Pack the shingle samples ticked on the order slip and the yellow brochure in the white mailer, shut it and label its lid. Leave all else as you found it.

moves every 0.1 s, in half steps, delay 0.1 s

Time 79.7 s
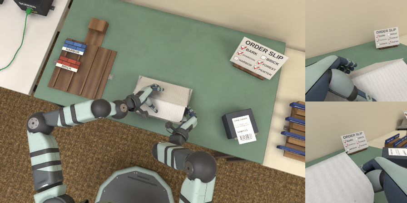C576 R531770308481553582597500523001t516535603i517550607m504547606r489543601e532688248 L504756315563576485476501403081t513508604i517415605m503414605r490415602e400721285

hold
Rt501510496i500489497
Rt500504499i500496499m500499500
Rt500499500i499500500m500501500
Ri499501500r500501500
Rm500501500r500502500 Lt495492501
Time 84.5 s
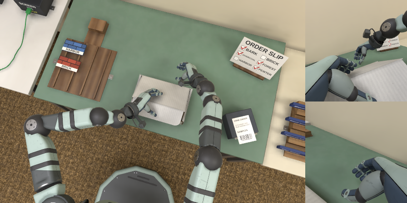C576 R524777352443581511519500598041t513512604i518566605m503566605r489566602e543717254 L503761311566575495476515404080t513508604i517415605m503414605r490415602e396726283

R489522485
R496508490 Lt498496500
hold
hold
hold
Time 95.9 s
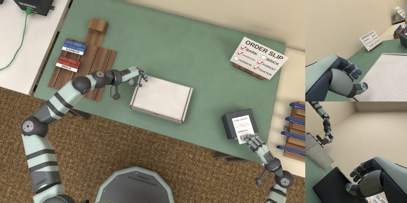C576 R598778275452557567467418546014t513525604i518553605m504551606r489551602e592744190 L488762336551584481431526432020t513476604i517444605m503444606r489444602e393725282

Rt500504500i500495500m500494500r500494500
Rt500504500i500495500m500494500
Rt500504500i500495500m500498499
Rt500505500i500495500m500499499
Rt500504499i500498499m500496498r500497500
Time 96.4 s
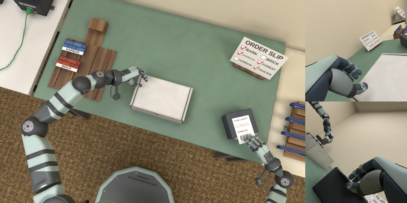C576 R598778275452557567467418546004t513529605i518545606m503545607r489543603e592744190 L488762336551584481431526432020t513476604i517444605m503444606r489444602e393725282

Rt501509497i499496498m500495498r500496500
Ri499496497r501498499
R497488497t501510496i500499498r501497499
R499470493t501510497i500498498
R499450487t501510497i500495498m500495499r500498499
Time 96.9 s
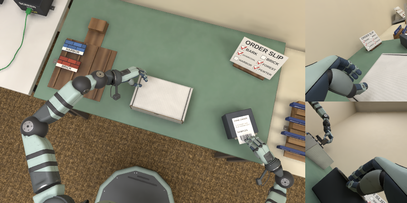C576 R598777275452557567467418546001t513530605i517543606m503544606r489541603e593743189 L488762336551584481431526432020t513476604i517444605m503444606r489444602e393725282

R501430480t501509497i500493497r500498499
R499416482t501509497i499492497m501496498
R495410486t501510496m501495497
R475418499501504501500t501511496i499492497
R443438520501510501500r500499500
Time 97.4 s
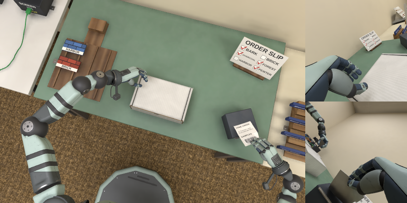C576 R599762272452557567466418546000t513534604i517543605m503542606r490539602e596728178 L488762336551584481431526432020t513476604i517444605m503444606r489444602e393725282

R416462536500514500500
R403484548499516499500
R401496552499518499500
R399500555499518499500
R399500555499518499500
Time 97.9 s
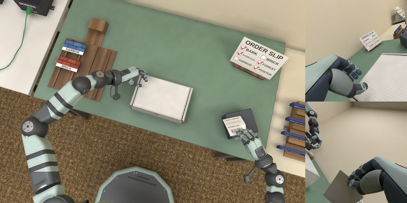C576 R579751282461557572473418550000t513534604i517543605m503542605r490538602e595724169 L488762336551584481431526432020t513476604i517444605m503444606r489444602e393725282

R399500555501518499500
R403500554501520499500e504502570 Le504500502
R401500555500520500500e501508581
R400500554500520500500e496506596
R401498555501518499500e487508607
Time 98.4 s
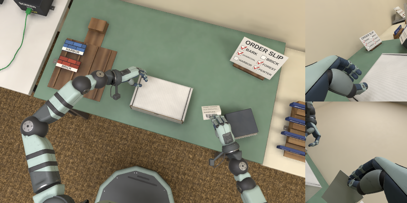C576 R554751297474558577481418554000t513534604i517543605m503542605r490538602e596724184 L488762336551584481431526432020t513476604i517444605m503444606r489444602e393725282

R401500555501518499500
R401502555500520500500
R401500555500520500500
R403498554501520499500
R403500554501518499500
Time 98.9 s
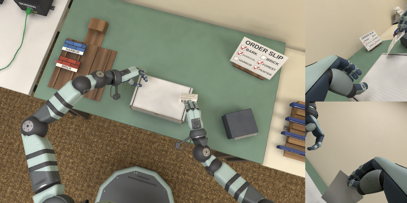C576 R529752312487557581491418557000t513534604i517543605m503542605r490538602e589727213 L488762336551584481431526432020t513476604i517444605m503444606r489444602e393725282

R407500553501518499500
R419498545500516500500e418526588
R435500533500512500500e432522559
R461500520500508500500
hold
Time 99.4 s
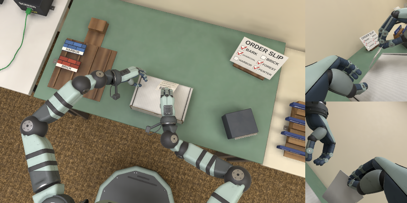C576 R508752324498558582499418558000t513534604i517543605m503542605r490538602e570733238 L488763336551584481431526432020t513476604i517444605m503444606r489444602e393725282

R497498497
hold
hold
R498522491
R495544483 L500498497
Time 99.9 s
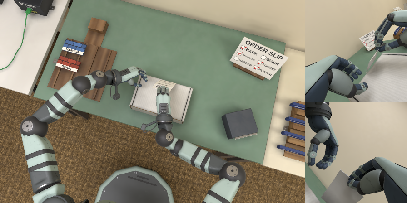C576 R505752326500558582500418558000t513534604i517543605m503542605r490538602e567734240 L488762336551584481431526432020t513476604i517444605m503444606r489444602e393725282

R494554476
R493550471e481536503
R490548468e480540502
R490544468e479542500 L503500497
R491538470e486544494 L517506495
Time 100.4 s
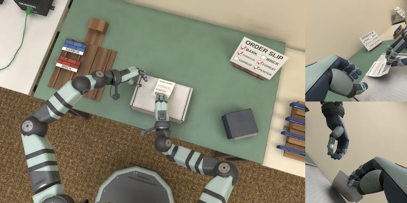C576 R503764320500558582500418558000t513534604i517543605m503542605r490538602e563741242 L488762336551584481431526432020t513476604i517444605m503444606r489444602e393725282

R493534474e491548487 L534514490
R497526481e495540486 L553522487500502500500
R499516490501500499500e498526489 L561528487
R500508494i499491496m500496498r500498499e499514493 L560534486
L550532487
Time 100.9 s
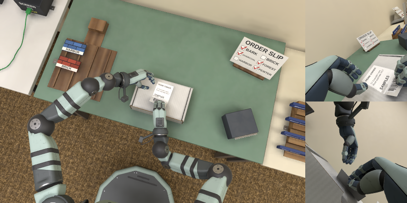C576 R501772315500557582500418557000t513534604i517543605m504542605r490538602e560751239 L495766334551584481431527433020t513477604i517444605m503444606r489444602e400727284

R500500497 L533530492
L519528494
L510526496
Rm500498499r501498499 L507524496
L504514496
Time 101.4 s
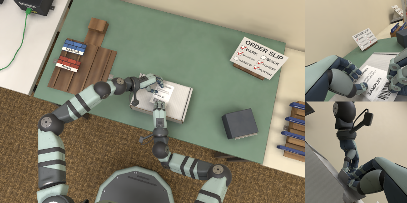C576 R502773315500557582500418557000t513534604i517543605m503541605r489538602e560752239 L505774332551584481431526433020t513477604i517444605m503444606r489444602e406732285

Lt499501500
hold
L502508496499502501500
hold
hold
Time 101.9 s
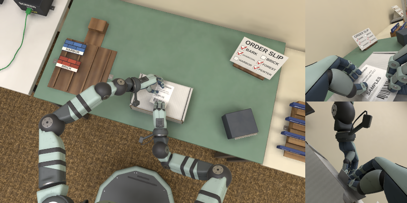C576 R502773315500557582500418557000t513534604i517543605m503541605r489538602e560752239 L506776332551584481431527433019t514476604i517444605m503444606r489444602e406732285

Lt498502501
hold
R501500499
R503500497 Lr500498501
Lt497503500
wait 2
Rt500506498i500496498m500499500
Rt499500500i500499500m500499500r500499500
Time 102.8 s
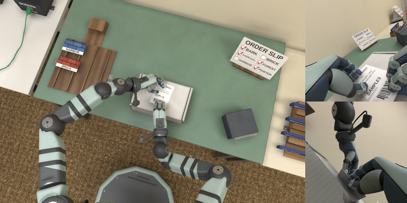C576 R502773315500557582499418557000t513534604i517543605m503541605r489538602e561752239 L506776332551584481430527433019t513476604i517444605m503444606r490444602e406732286

Rt500499500i500501500m500501500r500501500 Lt497503500
Rt500499500
Rt500499500i500501500m500502500r500502500 Lt497504501
Rt500499500i500502500m500502500r500502500
Rt499495500i500505500m500505500r500506500 Lt496504501
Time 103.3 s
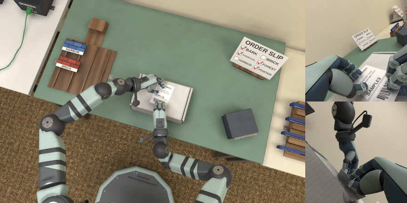C576 R502773315500557582500418557000t513532604i517544605m503543605r489539602e561752239 L506776332551584481430527433020t513476604i517444605m503444606r490444602e406732286

Rt499489500i500509500m500512500r500512500
Rt499486500i501510501m500513500r500516501
Rt498486499i501508500r500511500
Rt498488500m501504500r500507500
Rt498488500i500502500
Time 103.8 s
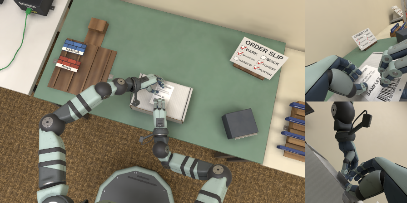C576 R502772315500557582500418557020t514524603i517555605m503556605r489555602e561751239 L506775332551584481430527434020t513476604i517444605m503444606r490443603e406732286

Rt497488501
Rt497488501 Lt496505500
Rt497488501 Lr500500499
Rt497487502
Lt496505501
R499504484
R499504463t497487501e505528482
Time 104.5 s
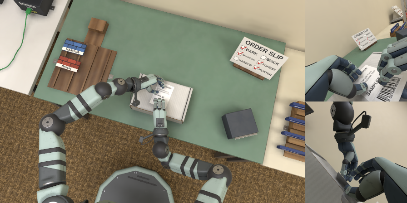C576 R502772315500557582500418557023t513521604i517557605m504557605r489557602e561751239 L506776332551584481430527433020t513476604i517444605m503444606r490443602e406732286

R504502445e513546464
R517498433e525550447 Lr500501501
R543488434t499489501e548538431 L500502497t496506501
R573476441t498491501e573518411 L500486497
R593464445500500500500e589494399 L519478491e513498502
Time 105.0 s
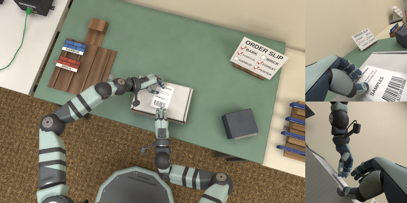C576 R505771303500557582500418557029t513516605i517557605m504557605r489557602e565760229 L506775332551584480430527434021t515478605i517444605m503444606r490444602e406732286

R597462449t498500500e593462404 L550480481t496501500
R594462452t501509500e589436410 L559496478t502497499
R595462453t501511499e580416410 L542510486t503496499
R594466455t502509499e568408402 L517520492t503496499
R590466456e553410395 L502522496
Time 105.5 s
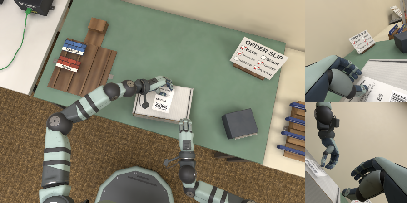C576 R530762290500557582500418557028t512517605i517557605m504557605r489557602e587750204 L516774328550584480430526434022t511479605i517444605m503444606r490444603e413732287

R575470461t500503500e534426401 L497506497t501499500
R558478469e518448416 L496488496
R538488482t500501500 L491480473r500500499
R514494492 L479480435
R500496497500500500500 L472498422
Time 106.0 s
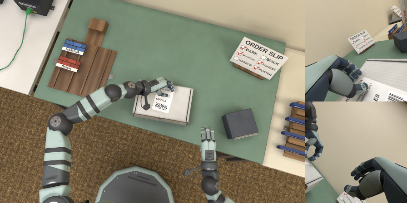C576 R548756282500557582500418557022t512522605i517557605m504557605r489557602e595733181 L516773326550584481430527434020t513477604i517444605m503444606r490444602e412732286

L477512445
L490522474
L498522491500500500500
L499508499
R499500499 L496490498
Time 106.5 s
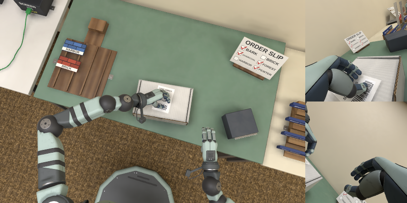C576 R548755282500557582500418557022t513522604i517557605m504557605r489557602e595732180 L512776315551584481431527433020t514476604i517444605m503444606r490444602e403734285

L480480505
L448478515e465496491
L437492517e458504487
L454510512e472504490
L480520505e490506495
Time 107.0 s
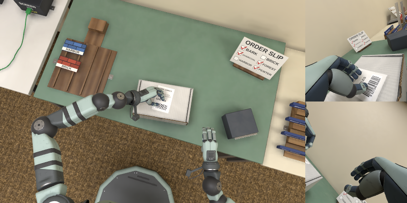C576 R549756282500557582500418557022t513522604i517557605m504557605r489557602e595733180 L504773317550584481430527433020t513477604i517444605m503444606r490444602e397733283

L496522501
L499516499
hold
hold
Lt497503501
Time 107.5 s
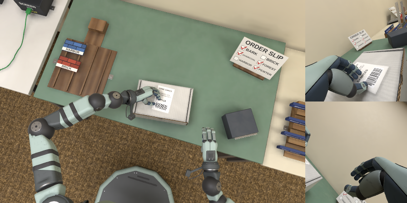C576 R548755281500557582500418557022t513522604i517557605m504557605r489557602e595733180 L501776318551584481431527433018t514475604i517444605m503444606r490443602e396734282

Lr500501501
hold
Lt496504501r499502501
R499498501 L500512497
Lt495504500r499501500
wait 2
Rt500496500i500503500m500504500r500504500 L499492496t495507500i500497500m500497499r500497500
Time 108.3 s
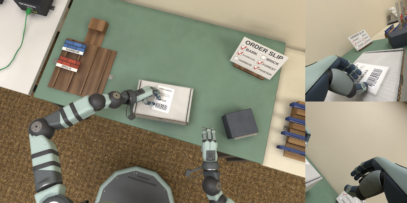C576 R548755282500557582500418557022t513522604i517557605m504557605r489557602e595733181 L502776318551584481431528434020t514476604i517444605m503444606r489444602e396734282

Rt500493500i500507500m500507500r500507500 L494470497t495512500i500493500m500493500r500493500
Rt500490500i500510500m500510500r500510500 L478446506t496516500i500490501m500490500r500489500
Rt500489500i500511500m500511500r500511500 L456438514t501511500i500489500m500489500r500488500
Rt500489500i500510500m500510500r500510500 L430446521t503508500i500489500m500489500r500489500
L415458526t503507500i500490500m500490500r500490500e453484478
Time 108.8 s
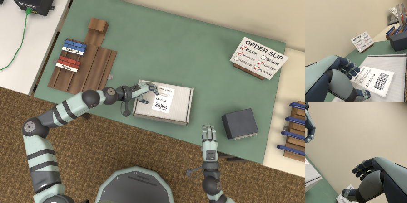C576 R549755282500557582500418557045t512511604i517568606m504568605r489568602e595733180 L496766321551584481430527433046t510491604i517433606m503433605r489432602e392729282

L409466531t502505500i500493500
L411468533
L412468532
L420470528
L435476521
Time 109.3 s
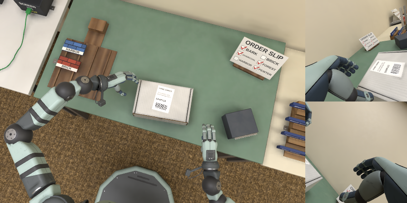C576 R548755282500557582500418557055t512505604i517573606m504573605r489573602e595732181 L473757329551584481430527433060t512497604i518425605m503425605r489424602e381724276

L454482515
L477492507
L493496501
hold
hold
hold
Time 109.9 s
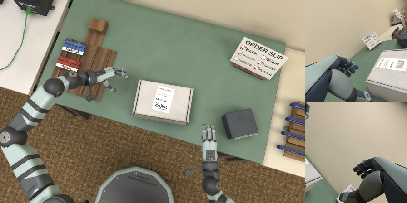C576 R548755282500557582500418557055t512505604i517573606m504573605r489573602e595732181 L465754333550584481430526433060t512497604i518424605m503425605r489424602e377721274

hold
R499500496
L501498499
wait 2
R499498499
L502500496t500498500i500501500m500502500r500501500
L519508488501498499500t500494500i500505500m500505500r500505500
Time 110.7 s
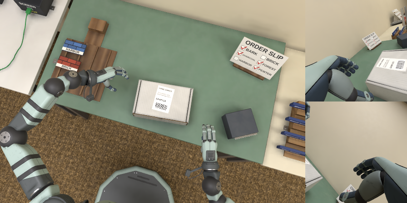C576 R548755282500557582500418557055t512505604i517573606m504573605r489573602e595732181 L465754333550584481430526433060t512497604i518424605m503425605r489424602e377721274

L539516478503496500500t500491500i500508500m500509500r500508500
L561524466504494499500t500489500i500510500m500510500r500510500e511524506
L575530461504492499500t500489500i500511500m500511500r500511500e519528512
L581534458504490499500t500490500i500511500m500511500r500511500e526526517
L584534458506490500500t500491500i500505500m500505500r500506500e535524520
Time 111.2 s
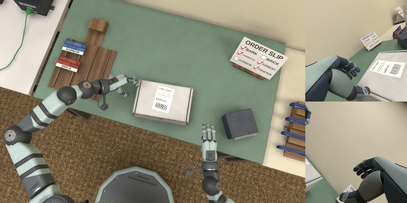C576 R548755282500557582500418557055t512505604i517573605m504573605r489573602e595733180 L479760326552584486434529431034t513484605i517437606m503438605r489437603e379725275

L583532457506490500500t500497500i500505500m500505500r500505500e542526522
L581534455504492499500t500497500i500503500e547530522
L570538463504492499500t500497499i500504499m500503499
L553540475t500499500i500502500m500501500
L533538486t500499500
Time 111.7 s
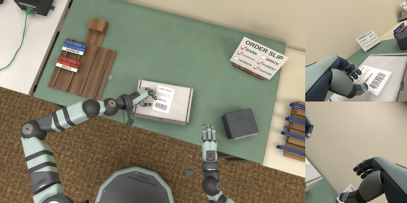C576 R548755282500557582500418557055t512505604i517573606m504573605r489573602e595733180 L499769316553585493440532427020t513477604i517445605m503445605r489443602e389732280

L517534492
L506528497
L501522499
L497516500
L499510499
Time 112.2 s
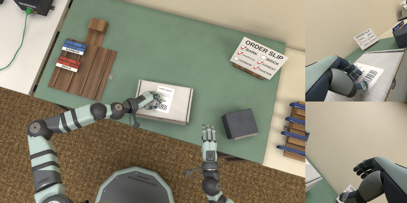C576 R548755281500557582500418557055t512505604i517573605m504573605r489573602e595733180 L503776314553584494440533427017t515474604i517445606m503444606r489443602e393736281

L500494500t497504501
L506480497t497505501
L529476490t497505501
L549484482t499501500e543504515
L545502484
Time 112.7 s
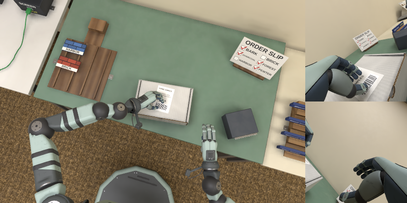C576 R548755282500557582500418557055t512505604i517573605m504573605r489573602e595733180 L505774314553585493440532427020t512478605i517445606m503444606r489443602e395734282

L524516491t501499500
L507522496
L499520499
L496516498
hold
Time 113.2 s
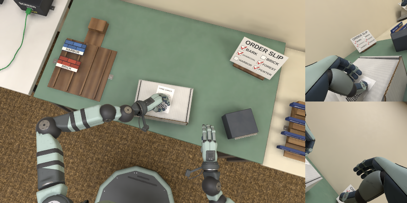C576 R548755281500557582500418557055t512505604i517573605m504573605r489573602e595733180 L512776312553584494440533427017t515474604i517445606m503444606r489443602e401737283

Lt497504501
Lt497505501
L500506500t496507501i500498500m500499500r500499500
L500486500t496512501i500495500m500495500r501495500
L493464501t495517501i500492500m500492500r500492500
L467442508t497519500i500490500m500489500r500490500
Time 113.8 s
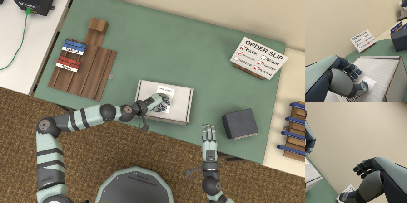C576 R548756282500557582500418557055t512505604i517573606m504573605r489573602e595733180 L512774312553585493440532427026t512480605i517442606m503442606r489441603e401737284

L437438517t500511500i500489500m500489500r500489500
L411448524t502508500i500488500m500489500r500489500e437474479
L400460530i500491500m500491500r500491500e429486470
L397466532e427486464
L400468532
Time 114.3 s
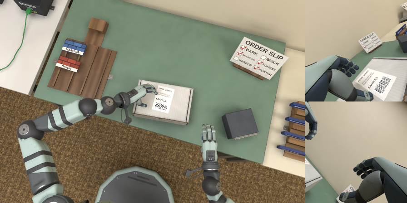C576 R548755282500557582500418557055t512505604i517573606m504573605r489573602e595733180 L493762318553585494440532427058t512496605i518426606m503426606r489425603e388729280

L401470531
L405470530
L423476522
L445482517
L473492509
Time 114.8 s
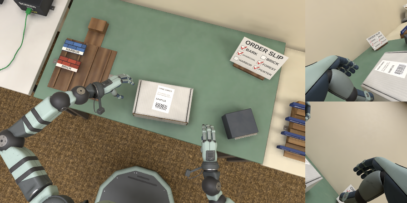C576 R548755282500557582500418557055t512505604i517573605m504573605r489573602e595732181 L470755326553584493440532427060t513497605i518425606m503424606r489424603e373724271

L491496502
hold
L499498499
hold
hold
hold
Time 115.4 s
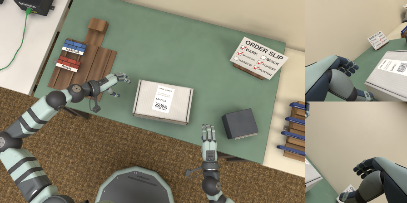C576 R548755282500557582500418557055t512505604i517573606m504573605r489573602e595732181 L468754327553585493440532427060t513497605i518425606m503424606r489424603e372723270

hold
hold
hold
hold
hold
